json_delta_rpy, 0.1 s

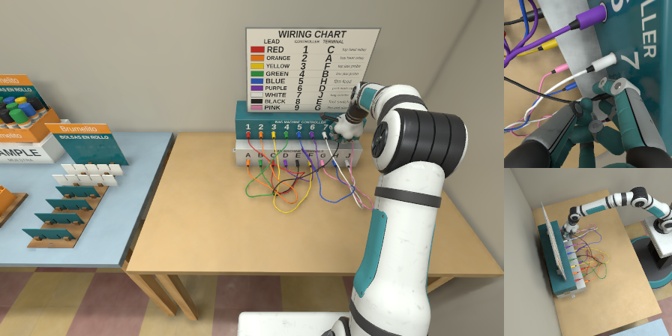R 750 -161 973, 29 -1 -96, 25 -96 9, 26, tips 0 25 106, 26 -10 146, 16 22 147, 5 -11 125, 23 9 79. Base. Head 0 45. Camera 24 186 1557, 71 0 -71, 0 -100 0

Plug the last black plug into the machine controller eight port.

{"arm": {"position": {"x": -1.4, "y": 0.0, "z": -0.4}, "grip": 0.22}}
